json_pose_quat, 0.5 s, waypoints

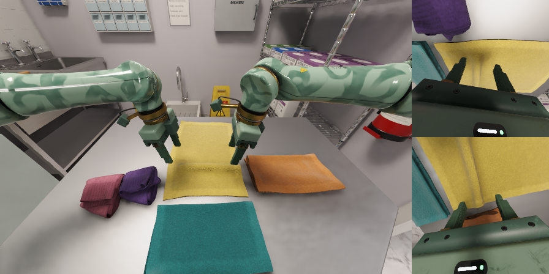R 516 -85 921, 1 16 -99, 100 -6 0, 64. L 524 102 916, 0 -20 -98, 98 -21 4, 60. Base. Head 0 40. Camera 224 0 1222, 77 0 -64, 0 -100 0
{"right": {"position": [0.516, -0.085, 0.921], "rotation": [0.056, -0.726, -0.683, -0.061], "gripper": 0.064}, "left": {"position": [0.524, 0.102, 0.916], "rotation": [0.075, 0.774, 0.626, -0.064], "gripper": 0.060}, "base": [0.000, 0.000, 0.000], "head": [0.000, 0.697]}

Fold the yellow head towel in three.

{"right": {"position": [0.529, -0.084, 0.866], "rotation": [0.046, -0.720, -0.690, -0.055]}, "left": {"position": [0.536, 0.101, 0.864], "rotation": [0.057, 0.721, 0.688, -0.064]}}
